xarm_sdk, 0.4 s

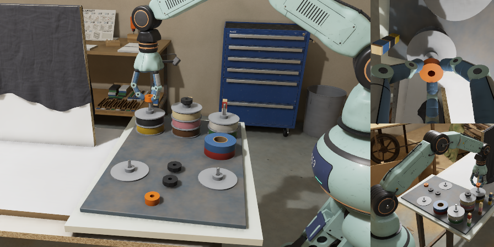R 599 -191 191, -1 0 -100, 30 95 0, 29, tips 0 -22 146, 19 10 146, -20 11 146. Base. Camera 411 840 554, 6 -91 -41, -100 -7 2
arm.set_servo_cartesian([599.4, -191.4, 191.3, 180.0, -0.5, 162.3])
arm.set_gripper_position(171)
arm.move_thumb(0.0, -22.4, 145.6)
arm.move_index(18.8, 10.4, 146.1)
arm.move_middle(-19.9, 11.2, 145.8)
base.move(0.0, 0.0, 0.0)

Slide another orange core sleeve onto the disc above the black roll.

arm.set_servo_cartesian([599.5, -191.5, 182.0, 180.0, -0.5, 162.3])
arm.set_gripper_position(84)
arm.move_thumb(0.0, -13.8, 142.2)
arm.move_index(6.7, 3.9, 140.4)
arm.move_middle(-7.0, 4.3, 139.8)
